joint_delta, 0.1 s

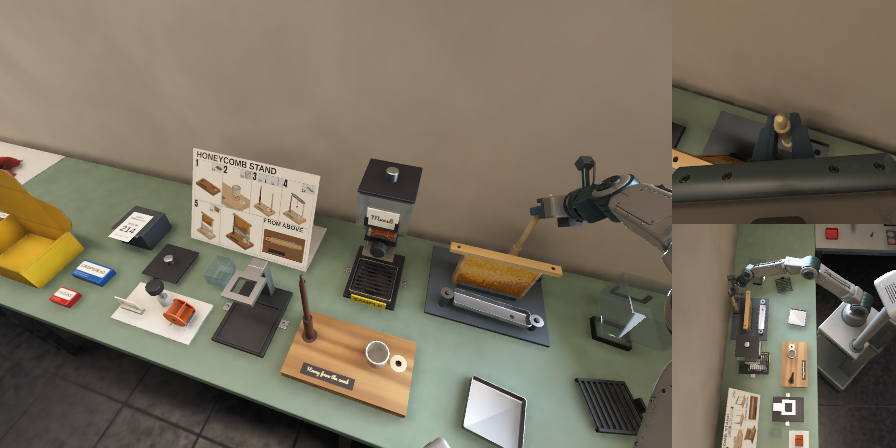R joints -23 54 12 63 22 31 128, 698 451 1056, 30 57 -77, 90 -44 2, 13. Torso joints 606. Base. Head 60 47. Camera -36 219 1617, 35 59 -73, 86 -51 0

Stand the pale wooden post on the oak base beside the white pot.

R497470496496498537505487 B500500500 E500500
